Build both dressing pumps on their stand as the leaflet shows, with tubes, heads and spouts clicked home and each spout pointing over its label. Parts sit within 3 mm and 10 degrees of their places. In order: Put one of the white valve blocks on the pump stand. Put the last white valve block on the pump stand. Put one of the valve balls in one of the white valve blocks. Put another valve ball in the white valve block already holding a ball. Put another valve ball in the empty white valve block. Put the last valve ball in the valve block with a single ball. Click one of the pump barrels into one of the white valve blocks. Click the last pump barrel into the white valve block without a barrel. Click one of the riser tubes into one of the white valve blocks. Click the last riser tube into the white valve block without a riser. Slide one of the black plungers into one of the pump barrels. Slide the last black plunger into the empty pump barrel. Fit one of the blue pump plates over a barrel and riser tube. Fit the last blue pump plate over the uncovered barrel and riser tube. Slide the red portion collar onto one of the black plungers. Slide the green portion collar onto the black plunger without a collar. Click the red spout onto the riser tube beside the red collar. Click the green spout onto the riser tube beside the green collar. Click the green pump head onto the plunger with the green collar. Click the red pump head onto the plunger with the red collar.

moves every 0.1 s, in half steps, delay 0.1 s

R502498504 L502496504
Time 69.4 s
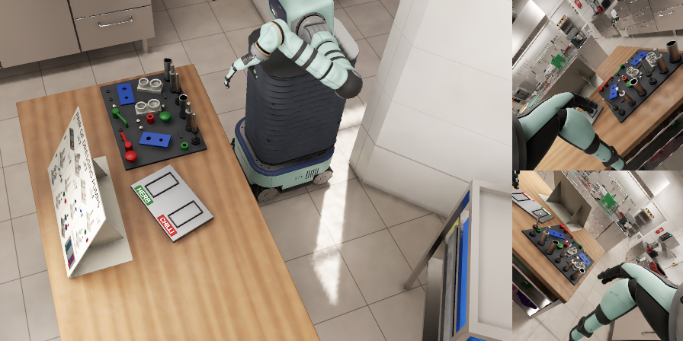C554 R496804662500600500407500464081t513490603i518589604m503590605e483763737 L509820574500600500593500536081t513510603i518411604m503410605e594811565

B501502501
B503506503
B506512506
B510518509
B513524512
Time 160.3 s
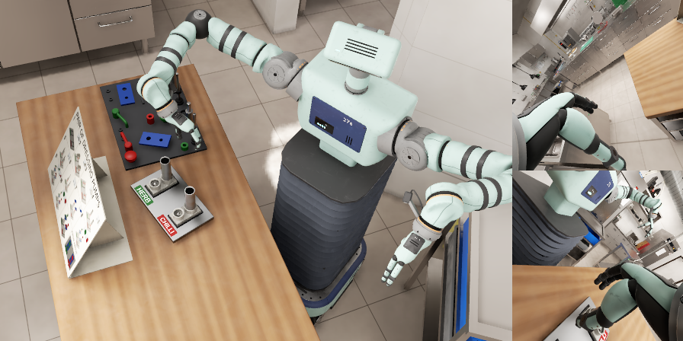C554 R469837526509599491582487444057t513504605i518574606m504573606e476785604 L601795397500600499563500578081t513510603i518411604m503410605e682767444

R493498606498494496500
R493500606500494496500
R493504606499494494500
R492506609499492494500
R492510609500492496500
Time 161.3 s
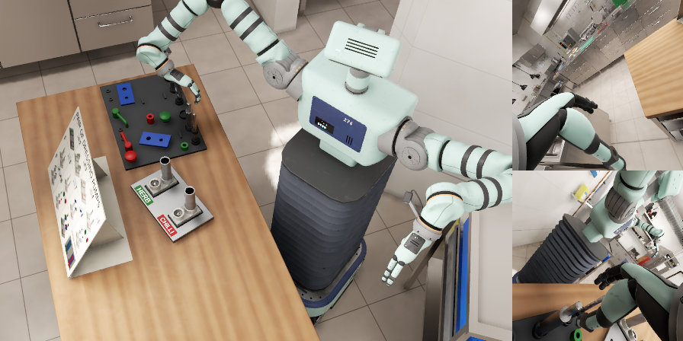C554 R466844575519598489586478453057t513504605i518574606m504573606e489761605 L601795397500600499563500578081t513510603i518411604m503410605e682767444

hold
hold
hold
R503506501t500503500i499498500m500497500
R503518501t500505500i499496500m500495500
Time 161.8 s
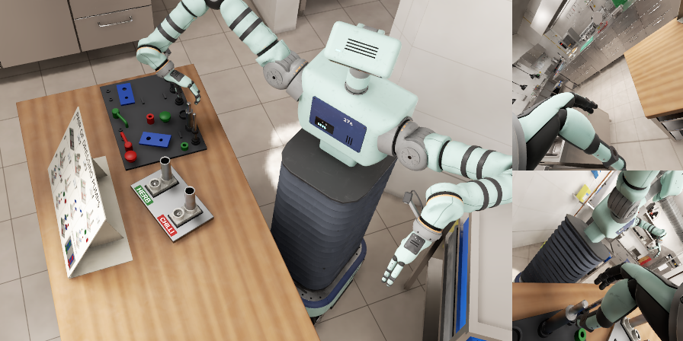C554 R466845576519598489586479453057t513504605i518574606m504573606e489762605 L601795397500600499563500578081t513510603i518411604m503410605e682767444

R501530502
R500540500t500504500i500497500m500495500
R502546499t500504500i500496500m500495500
R503548501t500504500i500496500m500495500
R503548503t500504500i500496500m500494500
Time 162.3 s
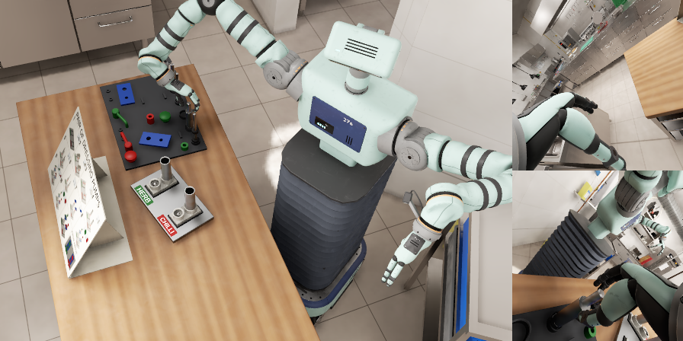C554 R466856576519598489586478453044t513511605i517568606m504566606e485769607 L601795397500600499563500578081t513510603i518411604m503410605e682767444

R503544501t500504500i500495500m500494500
R503532501t500504500i500495500m500494500
R503516501t500504500i500494500m500494500
R501506502t500504500i500494500m500494500
Rt500505500i500494500m500494500
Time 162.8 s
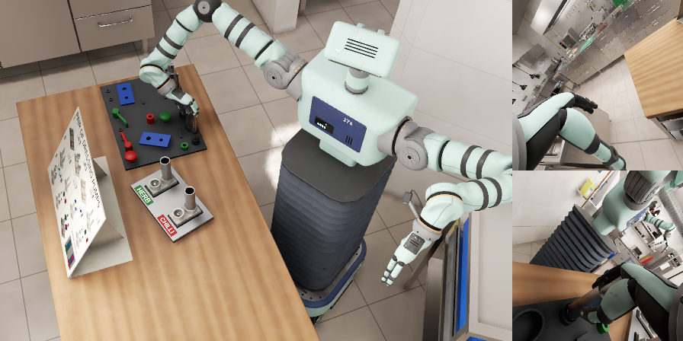C554 R466866576519598489586478453030t513516605i517561606m504557606e482777608 L601795397500600499563500578081t513510603i518411604m503410605e682767444

R503496501t500505500i500493500m500494500
Rt500505500i500493500m500499500
Rt499500500i500493500m500501499
Rt500502499i500498499m500497498
Rt500511498i500493498m500493498
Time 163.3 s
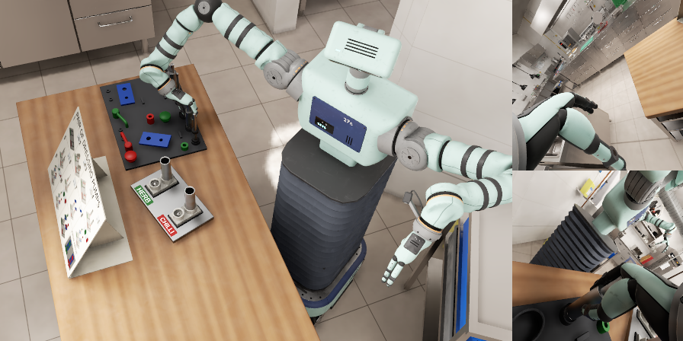C554 R466866576519598489586479453023t513519605i517554606m504554606e482777608 L601795397500600499563500578081t513510603i518411604m503410605e682767444

Rt501519495i500489496m500492498
Rt502521494i500487496m500492498
R501494502t502522493i499487495m500492497
R501474502i499486495m500491497
R495450498500502500500
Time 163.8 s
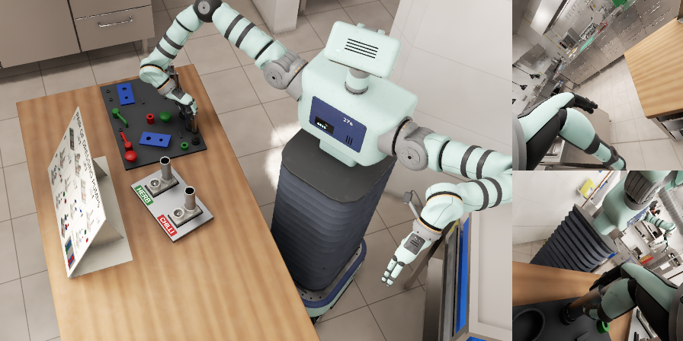C554 R466865576519598490586479453019t513521604i518552606m503552606e482777608 L601795397500600499563500578081t513510603i518411604m503410605e682767444

R468442484t502518495i499489496m501492497
R439446468501504502500
R422458454501506502500t502520494i499488495
R418468445501506502500t502522493i499486495m500491496
R422476434501506502500t501524492
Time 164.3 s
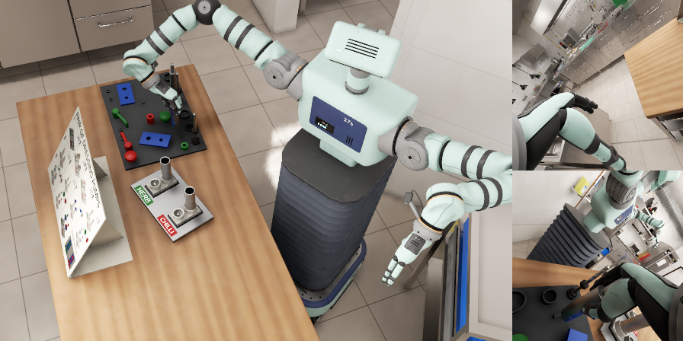C554 R452852568518598490584480450019t514521605i518552605m504552606e481778608 L601795397500600499563500578081t513510603i518411604m503410605e682767444

R428480425501508502500i499486495
R441484415499508503500
R456486404500508504500
R472488396502508504500
R489492393502508504500
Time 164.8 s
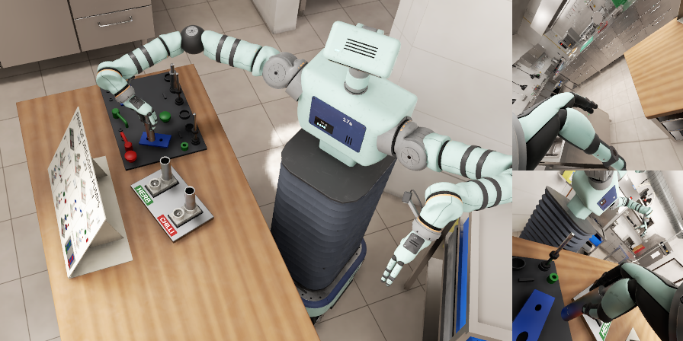C554 R435849545516598490581481444018t513521605i518552605m503552606e471799596 L600795397500600499563500578081t513510603i518411604m503410605e682767444

R507496394500508504500
R520500394500506504500
R531506398499506503500
R536510405499506503500
R531516429
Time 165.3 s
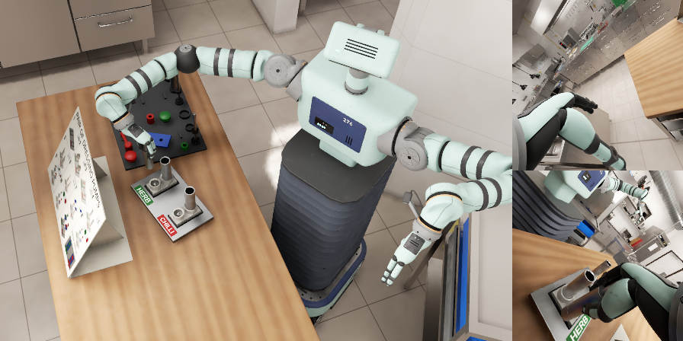C554 R437850519513599490578483440018t513521605i518552605m503552606e466806582 L601795397500600499563500578081t513510603i518411604m503410605e683767444

R522522457498502501500
R513516481
hold
R503498503
hold
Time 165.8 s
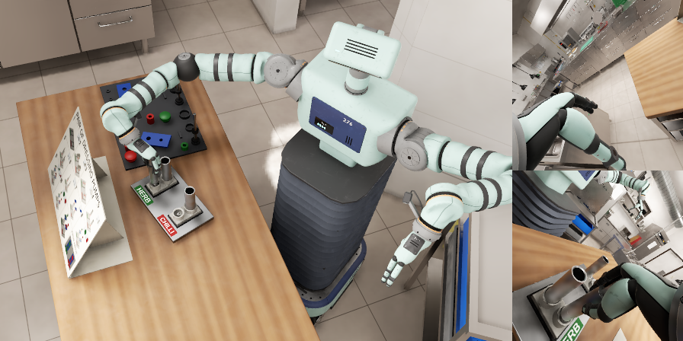C554 R442854508513599490577484438018t513521605i518552605m503552606e466810577 L601795397500600499563500578081t513510603i518411604m503410605e683767444

hold
hold
R503500501496500502500
R503504501495500502500
R503506503
R503506503498500501500
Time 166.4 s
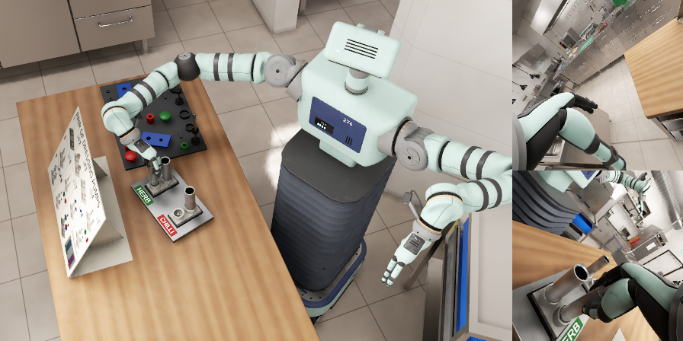C554 R442855508512599487577483439018t513521605i518552605m503552606e466811578 L601795397500600499563500578081t513510603i518411604m503410605e683767444

R503508501m501490496
R503510501
hold
hold
R501496502
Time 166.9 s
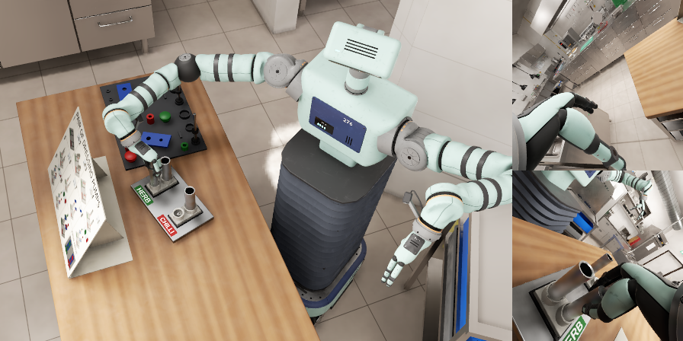C554 R442858508511598487577483439018t513521605i518552605m503552606e467813578 L601795397500600499563500578081t513510603i518411604m503410605e683767444

hold
hold
R503504501
R502512499502500499500
R501516502
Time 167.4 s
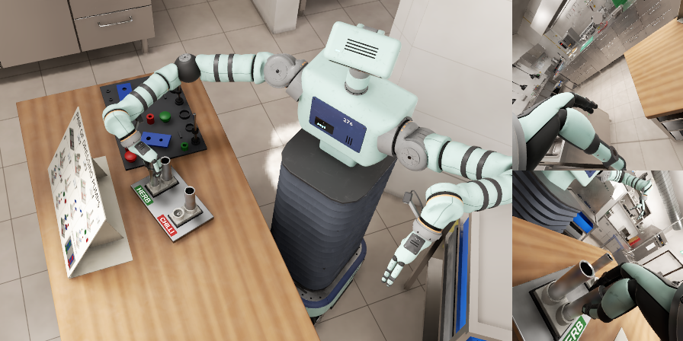C554 R442858508511598487577483439018t513521605i518552605m503552606e467813578 L601795397500600499563500578081t513510603i518411604m503410605e683767444

R501522502
R500524500
R498526501
hold
hold
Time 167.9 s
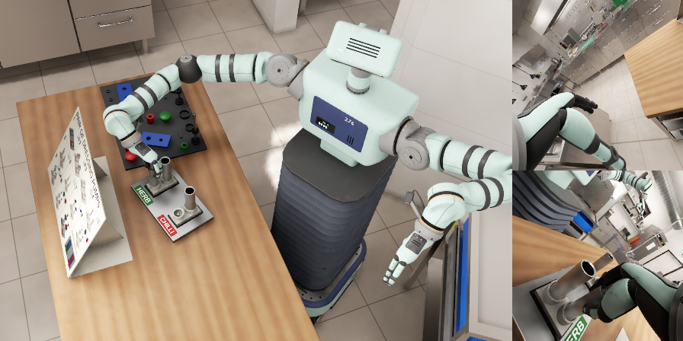C554 R442859508511598487577483439018t512522604i518552605m503552606e467813577 L602795397500600499563501578081t513510603i518411604m503410605e682767444

R500512500
R501502502
R500496500
R500490500500500500500
R501490502
hold
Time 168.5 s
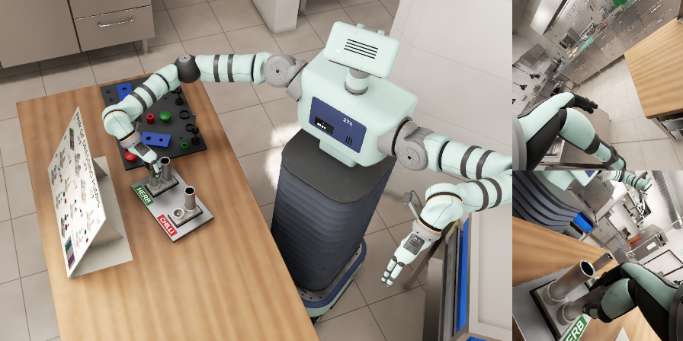C554 R442859508512599488577483439018t513522604i518552605m503552606e466813578 L601795397500600499563500578081t513510603i518411604m503410605e682767444

hold
hold
R503492501
hold
R503494501t501517495i499489496m501493497
R503498501t500506499i499496499m500497499
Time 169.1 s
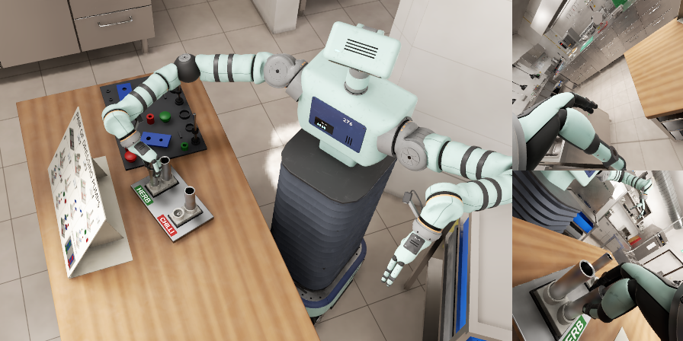C554 R442858508512599487577483439018t513521604i519552605m503552606e466812578 L601795397500600499563500578081t513510603i518411604m503410605e683767444

R503500501t500499500i500501500m500501500
Rt500499500i500501500m500501500
Rt500499500i500502500m500502500
Rt500498500i500502500m500502500
R501494502t500495499i500507499m500507499
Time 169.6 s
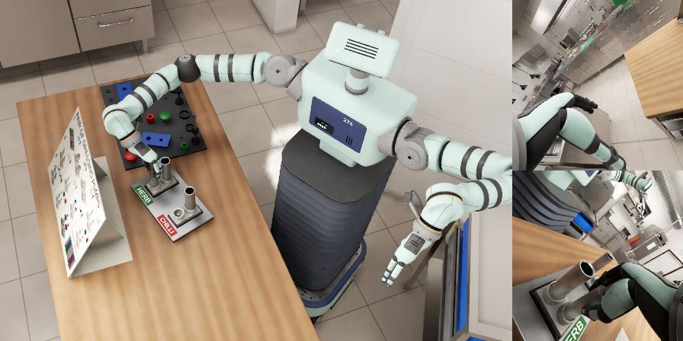C554 R442858508511599487577483439023t513519605i519554606m503555607e467813578 L601795397500600499563500578081t513510603i518411604m503410605e683767444

R501472502t500491500i499512500m500513499
R502444504t500487500i499516500m501516499
R500416509500502500500t500488500i499514500m501514499
R495402522500506500500t500493500
R480420562500516500500m500503500
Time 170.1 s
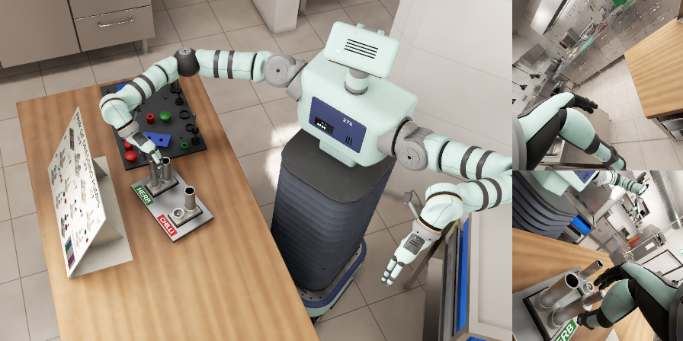C554 R441845510511599487576483437054t513506605i518572606m503572605e466807579 L601795397500600499563500578081t513510603i518411604m503410605e682767444

R467450601499524498500
R463472622498530496500
R467486629499532498500
R476492632499532498500
R485494632501534497500
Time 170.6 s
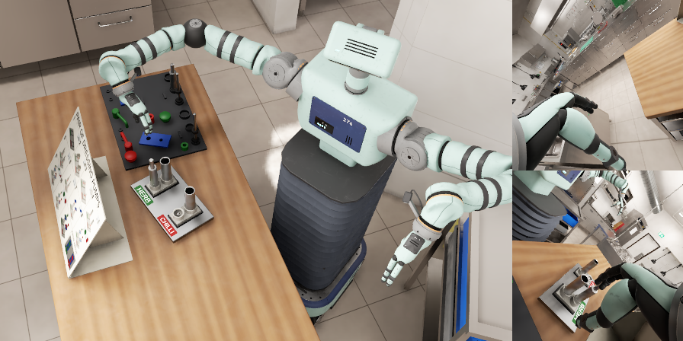C554 R432835539509598483558482420057t512504605i518574605m503574605e472794599 L601795397500600499563500578081t513510603i518411604m503410605e683767444

R495496630501534497500
R503500628501532497500e543390502
R511502627499534498500e534410489
R518502630499536498500
R525504632499534498500
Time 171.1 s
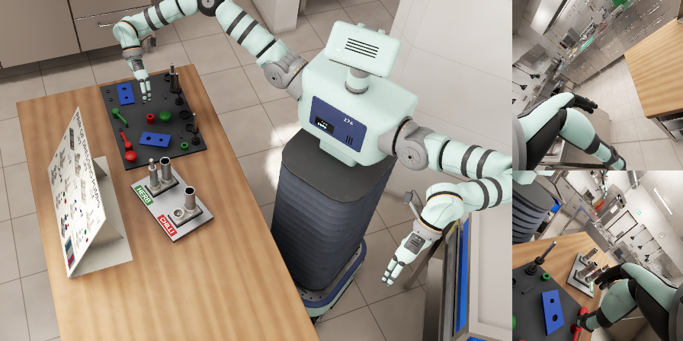C554 R431835574504598481529480406057t513504605i518574605m503574605e484769606 L601795397500600499563500578081t513510603i518411604m503410605e682767444

R533508630499534498500
R543512628499534498500
R551516622499532498500
R557520615498530496500
R556522604498528496500
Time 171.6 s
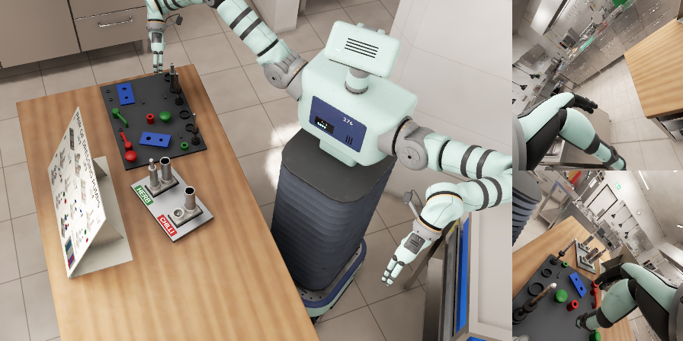C554 R441838609498598479498479402057t513504605i518574605m503574605e489762606 L601795397500600499563500578081t513510603i518411604m503410605e682767444

R542530573499520498500
R527534540501510497500
R514524516501504497500
R505508502499502498500
hold
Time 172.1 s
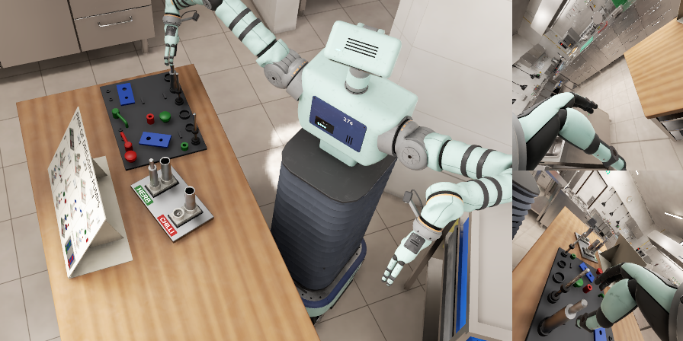C554 R449845623496598479485479403057t513504605i518574605m503574605e489766609 L601795397500600499563500578081t513510603i518411604m503410605e682767444

hold
hold
hold
R502506499t500503500i500498500m500497500
R502518499t500505500i500495500m500495500
R502530499t500505500m500495500
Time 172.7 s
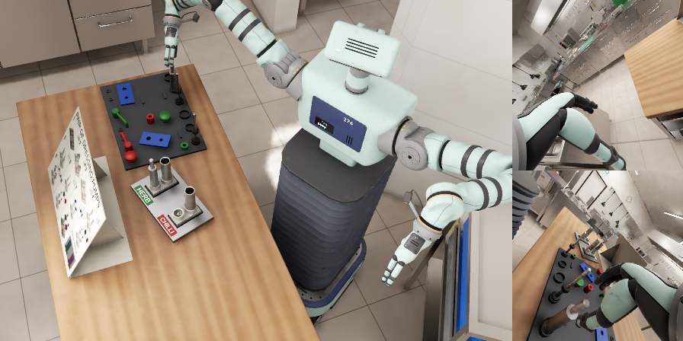C554 R449846622496598479485479404056t513505605i518574605m503573605e488767610 L601795397500600499563500578081t513510603i518411604m503410605e682767444

R502542499t500505500i500495500m500495500
R502548499t500504500i500495500m500495500
R501548502t500504500i500495500m500495500
R501546502t500504500i500495500m500495500
R502544499t500504500i500495500m500495500
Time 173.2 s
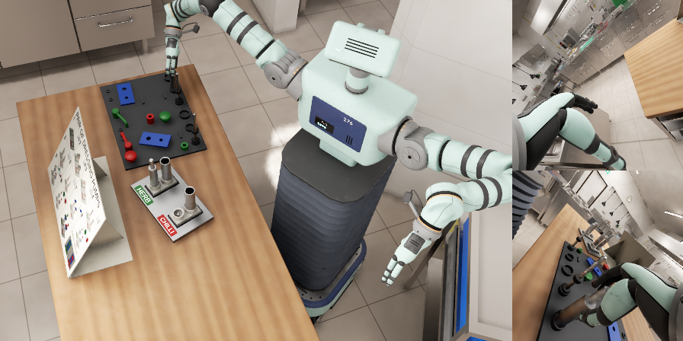C554 R449858622497598479485478404042t513511605i518566605m503565605e486775612 L601795397500600499563500578081t513510603i518411604m503410605e682767444

R502532499t500504500i500495500m500495500
R503518501t500504500i500495500m500495500
R503506501t500504500i500495500m500495500
Rt500505500i500495500m500494500
R502496499t500505500i500495500m500494500
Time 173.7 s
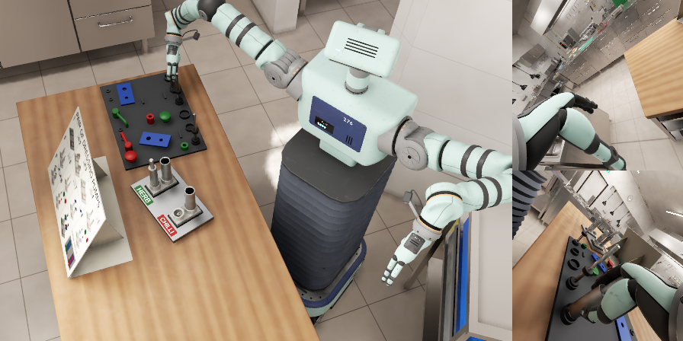C554 R449866622497598479485478404029t513517605i517558605m503558606e485780614 L601795397500600499563500578081t513510603i518411604m503410605e682767444

Rt500505500i500495500m500499500
Rt500502500i500494500
Rt500504499i500497499m500497499
Rt501512497i500493497m500493498
Rt501514496i500493497
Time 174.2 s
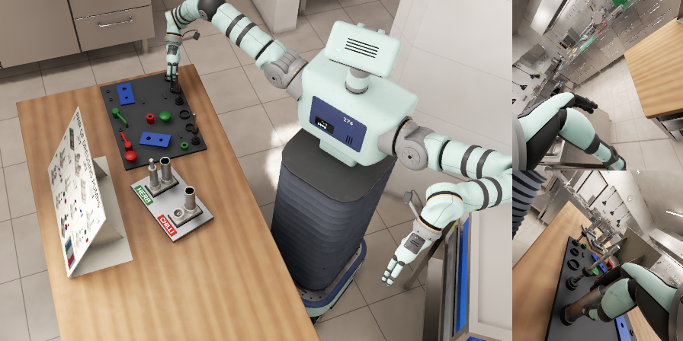C554 R449866622496598479485478404022t513520605i518554606m503555606e485780614 L601795397500600499563500578081t513510603i518411604m503410605e682767444

Rt501515496i500491497
R502494499t501515496i499491497
R502474499m501494498
R495450494
R475438470500498500500
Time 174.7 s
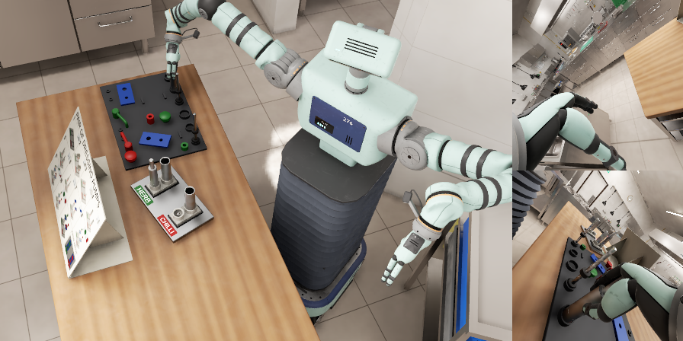C554 R449863622497598479485479404019t513521604i518553605m503554606e485779613 L601795397500600499563500578081t513510603i518411604m503410605e682767444

R456436441500496500500t501516495i500490497m500494497
R442438421500494500500t501518494i500489496m500493497
R435442411502494499500t501520494i499487496m500492497
R435446405500494500500t501521493i499487495
R439450400500494500500
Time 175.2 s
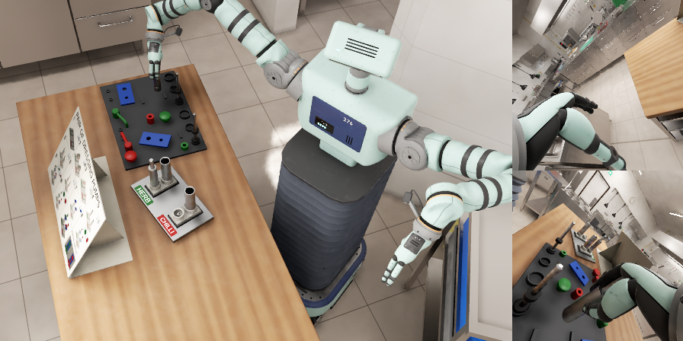C554 R434847603498598480489480403019t513522604i518553605m503554606e487768609 L601795397500600499563500578081t513510603i518411604m503410605e682767444

R445450398501494502500t502521493
R452450394499494503500
R459452391498492501500
R467454388500492500500
R476456385501492502500
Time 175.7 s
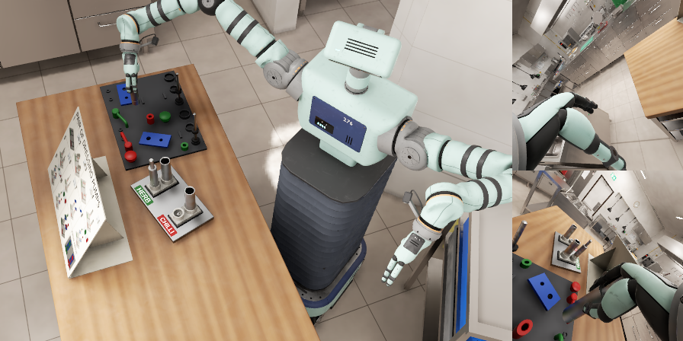C554 R421837577500598481495481402018t513522604i519552605m503554606e485769607 L601795397500600499563500578081t513510603i518411604m503410605e682767444

R486458381499492503500
R498458380498492501500
R509460379500492500500
R520466381500492500500
R531470380498492501500
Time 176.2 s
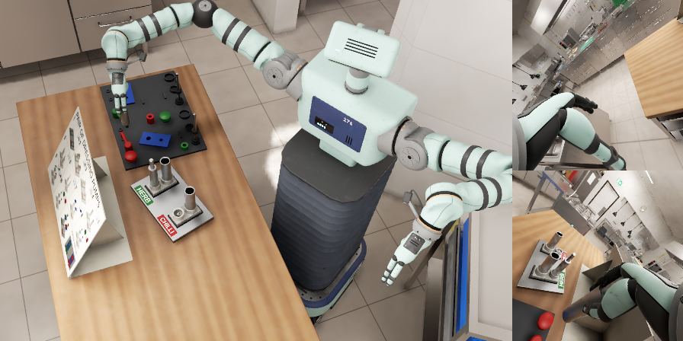C554 R418825542501598483503483402018t513522604i519552605m503554606e479780606 L601795397500600499563500578081t513510603i518411604m503410605e682767444

R545474383498492501500
R556478387500492500500
R567484392500492500500m501491496
R576492397500492500500
R581500402500492500500
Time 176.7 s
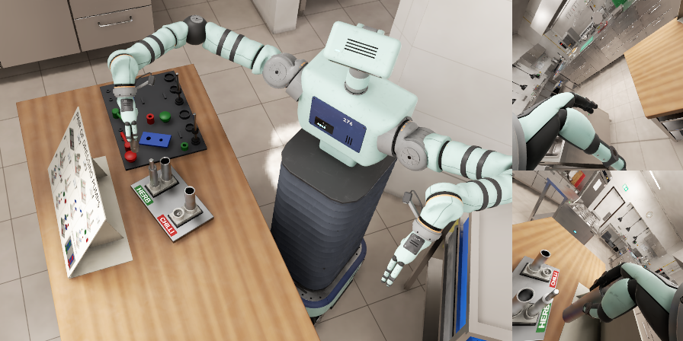C554 R430820513502599483510483402018t513522604i519552605m503554606e472790597 L601795397500600499563500578081t513510603i518411604m503410605e682767444

R585510406500492500500
R590522413500492500500
R591536421500492500500
R584560433499494498500
R571582448499496498500
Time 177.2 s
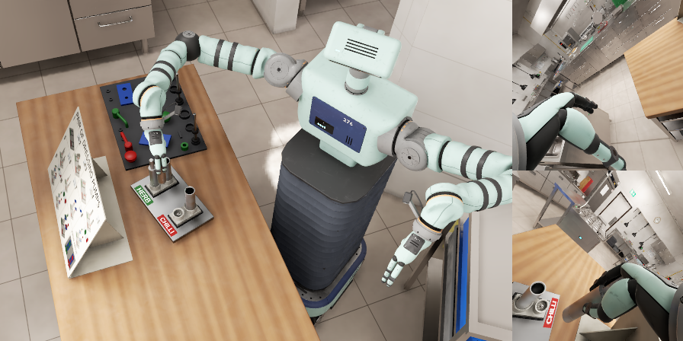C554 R452825488502599484517484403018t513522604i519552605m503554606e467796585 L601795397500600499563500578081t513510603i518411604m503410605e682767444

R546602470
R522610490
R507592501499498498500
R502562505
R502532505
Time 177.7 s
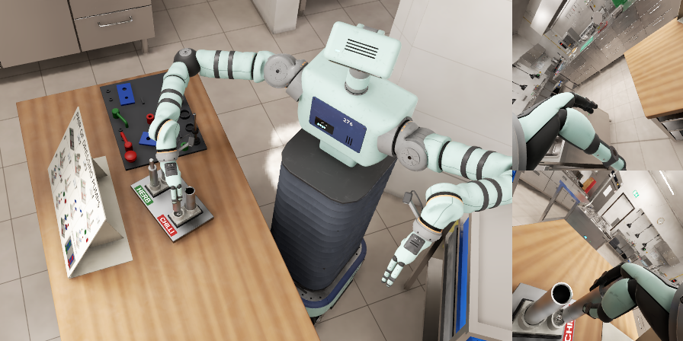C554 R462851480503599484519484403018t513522604i519552605m503554606e467809581 L601795397500600499563500578081t513510603i518411604m503410605e683767444

R503510503
hold
hold
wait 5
R499496503
hold
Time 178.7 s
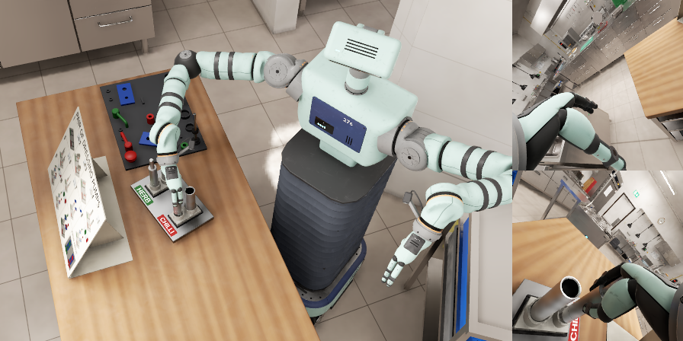C554 R462854480503599484519484403018t513522604i519552605m503554606e467811581 L601795397500600499563500578081t513510603i518411604m503410605e683767444

hold
hold
R503498503497500499500
R504500505493500499500
R504502505
R503502503497500499500
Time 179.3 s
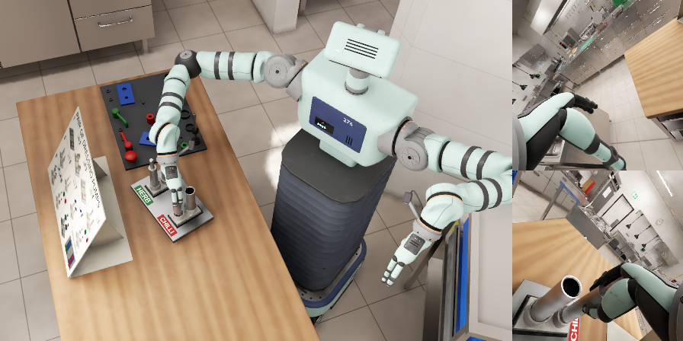C554 R462855480504598483519482403018t513522604i519552605m503554606e467812582 L601795397500600499563500578081t513510603i518411604m503410605e683767444

R503504501
R501506502
R501508502
R501508502
R501504502
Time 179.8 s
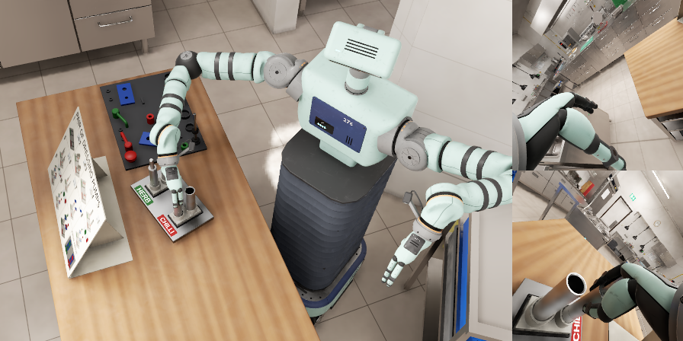C554 R463857480504598480518480404018t513522604i519552605m503554606e468814582 L601795397500600499563500578081t513510603i518411604m503410605e683767444

hold
Rt503521493i498488496
hold
R503498501
R503504501501500502500
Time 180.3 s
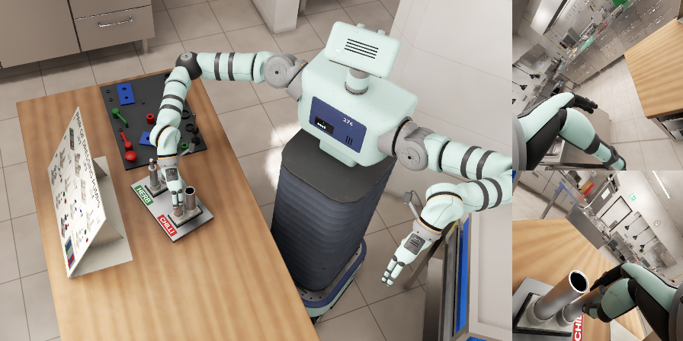C554 R462858480504598481518480404019t514522604i518553605m503553605e468814582 L601795397500600499563500578081t513510603i518411604m503410605e683767444

R503512501502500504500
R503516501
R501522502
R499526503
R499526503t500520493m500492497
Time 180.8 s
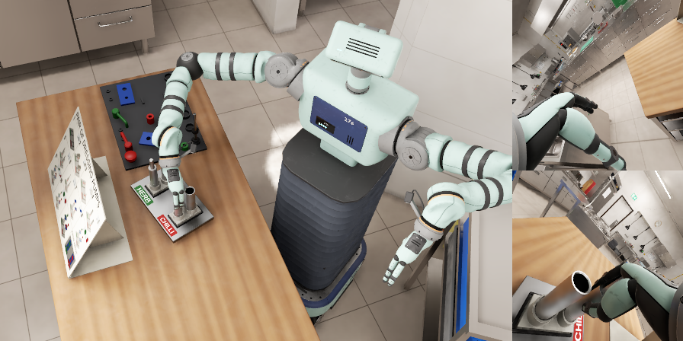C554 R463859480502598481519481404018t515522604i517553605m503553605e468815582 L602795397500600499563501578081t513510603i518411604m503410605e682767444

hold
hold
R498514501
R498502501
R498494501
R499490503
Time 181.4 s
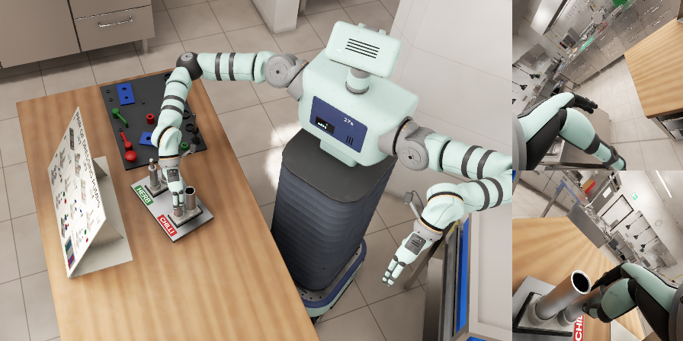C554 R463859480503598481519481404018t514522604i517553605m502553605e468814582 L601795397500600499563500578081t513510603i518411604m503410605e682767444

R501488502
hold
hold
R502494504500500500500
hold
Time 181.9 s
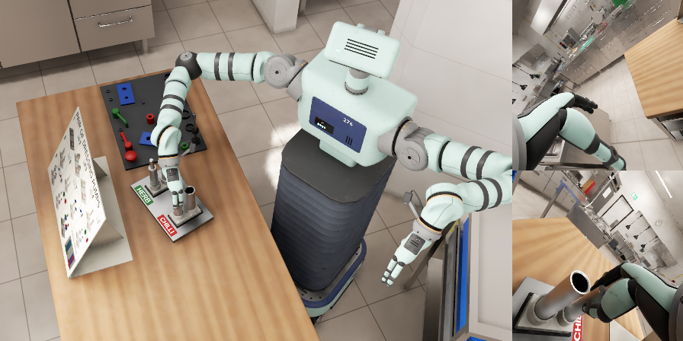C554 R463858480503598481519481404018t514522604i517553605m502553605e468814582 L601795397500600499563500578081t513510603i518411604m503410605e683767444

R501494502
R501496502t500516496i500490497m501494498
R501498502t500505499i500497499m500498499
R501500502t500499500i500501500m500501500
hold
Rt500499500i500502500m500502500
Rt500498500i500502500m500502500
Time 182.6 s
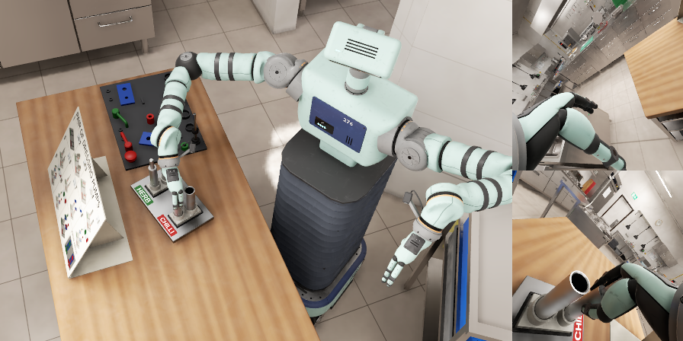C554 R463858480503598482519481404022t514520604i517555605m502555606e468814582 L601795397500600499563500578081t513510603i518411604m503410605e683767444

R501494502t500495500i500507500m500507500
R501474502t499491500i500511500m501510500
R501450502t499494500i500509500
R502424504i500505500
R504408509500498500500
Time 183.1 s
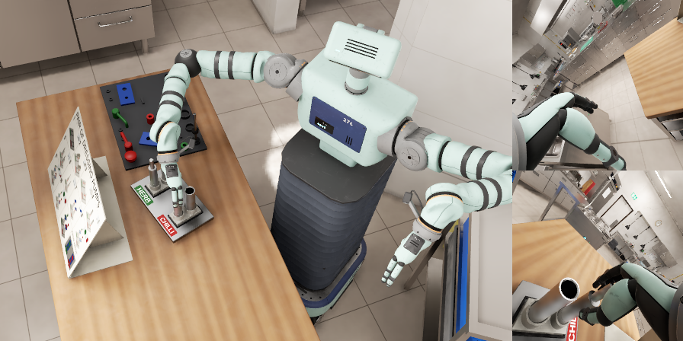C554 R463851480503598482519481404040t514513604i518565606m503565606e467811582 L601795397500600499563500578081t513510603i518411604m503410605e683767444

R507418539500488500500t499500500
R509440573499478498500
R508460595499472498500
R510476603499468498500
R511486607499466498500
